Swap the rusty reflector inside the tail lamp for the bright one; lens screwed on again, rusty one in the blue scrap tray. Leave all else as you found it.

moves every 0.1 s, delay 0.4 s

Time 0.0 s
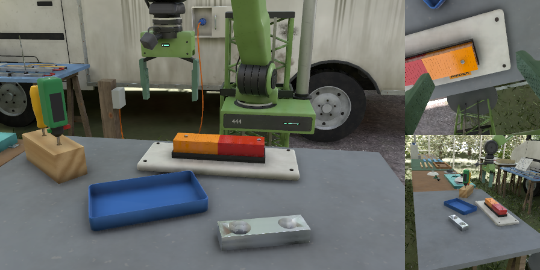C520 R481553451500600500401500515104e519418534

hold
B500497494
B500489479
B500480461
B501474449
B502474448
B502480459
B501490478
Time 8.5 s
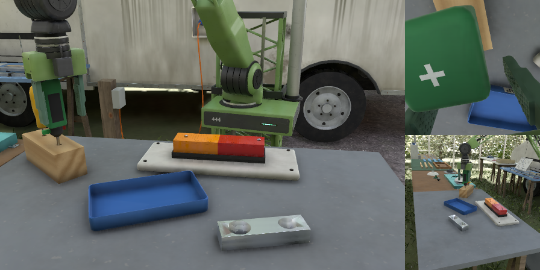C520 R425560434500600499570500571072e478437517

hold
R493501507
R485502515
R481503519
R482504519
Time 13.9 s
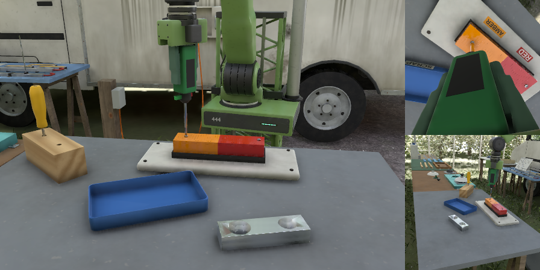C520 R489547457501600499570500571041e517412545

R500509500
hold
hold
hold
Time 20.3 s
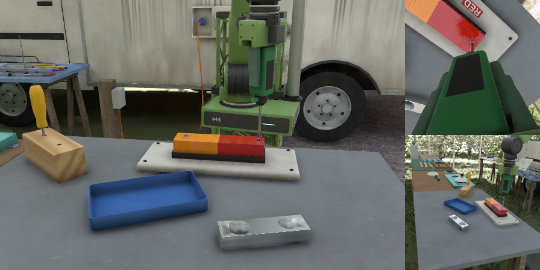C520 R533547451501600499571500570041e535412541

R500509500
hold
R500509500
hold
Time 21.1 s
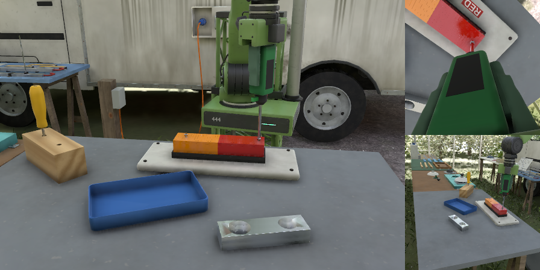C520 R533546451501600499571500570041e535412542

hold
R500509500
hold
hold
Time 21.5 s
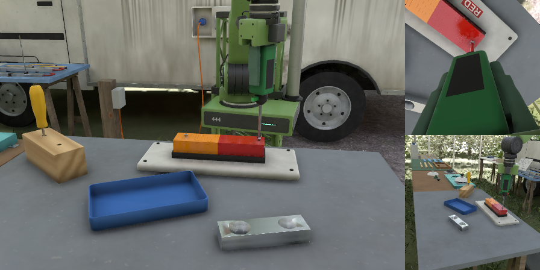C520 R533546451501600500571499570041e535412542

hold
hold
hold
R500508500
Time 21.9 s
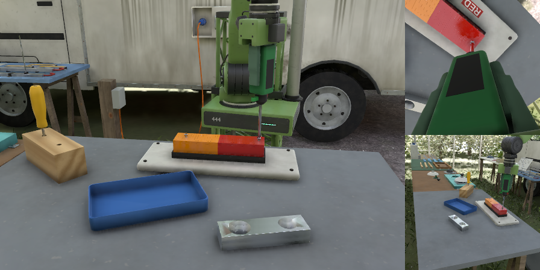C520 R533546451501600499571500570041e535412542

hold
hold
hold
R500500500
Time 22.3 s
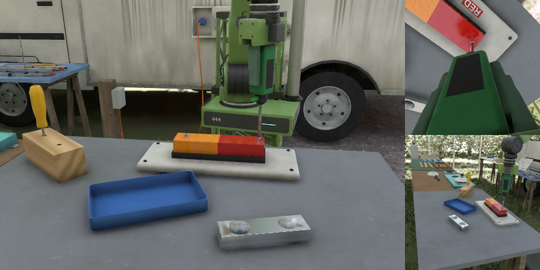C520 R533546451501600499571500570041e535412542

R496493500
R477489499
R457488498
R445492496
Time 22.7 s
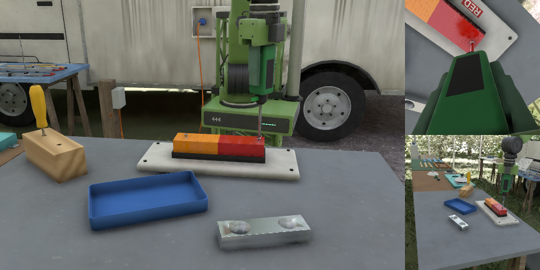C520 R533546451501600500571500570041e535412542

R443495497
R442498497
R442499497
R442499497500499501500
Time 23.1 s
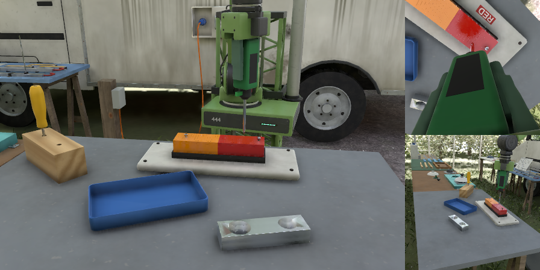C520 R524543450501600500571499570041e531412543

R442498497
R442498496
R441499496
R441500497
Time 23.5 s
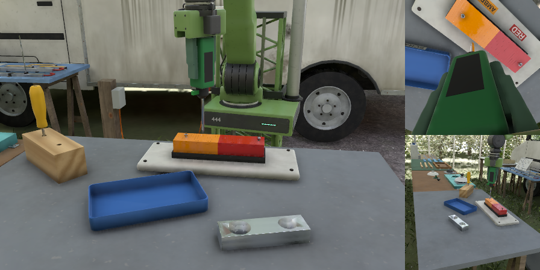C520 R496542448501600500571499570041e521413541

R442499497
R442498497
R442499496
R442499497
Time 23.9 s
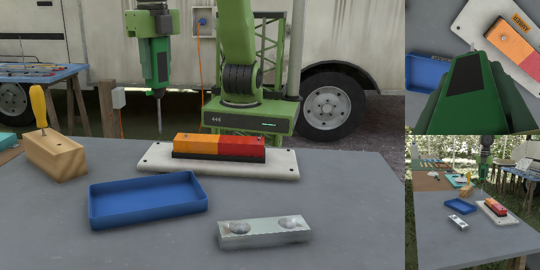C520 R471542447501600500570499571041e510416538

R442499497
R443499497
R444499496
R453500497
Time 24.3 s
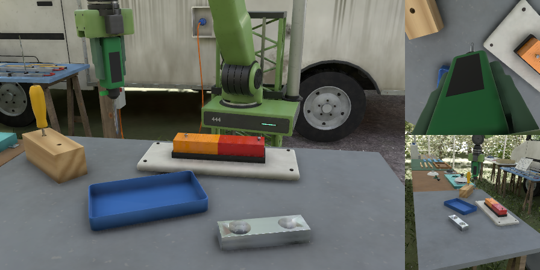C520 R447541445501600500570499571041e497421534

R464500498
R482499499
R494499500
hold
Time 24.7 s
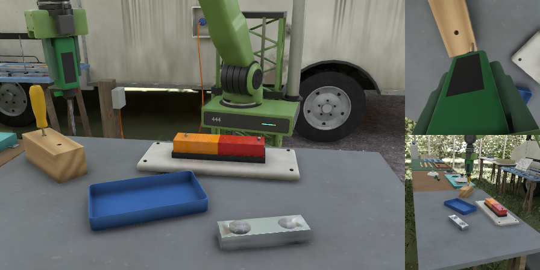C520 R423541443501600500570499571041e484427529

hold
hold
hold
hold
